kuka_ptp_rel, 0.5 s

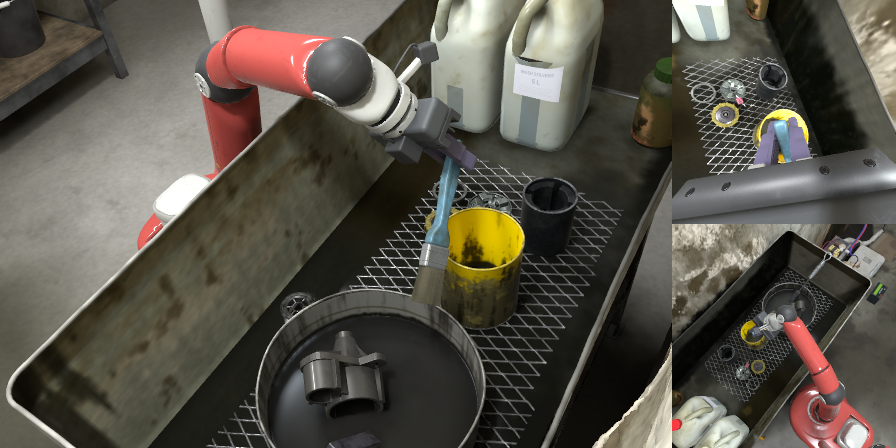R joints 30 9 13 64 32 84 78, 560 -41 257, 49 43 -76, 87 -16 47, 14. Torso joints 185. Camera 861 -663 852, -46 53 -71, 82 55 -12

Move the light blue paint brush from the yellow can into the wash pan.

PTP_REL {A1 6.16, A2 2.97, A3 -1.82, A4 0.71, A5 -2.50, A6 10.85, A7 -26.08}
GRIP(0.0)
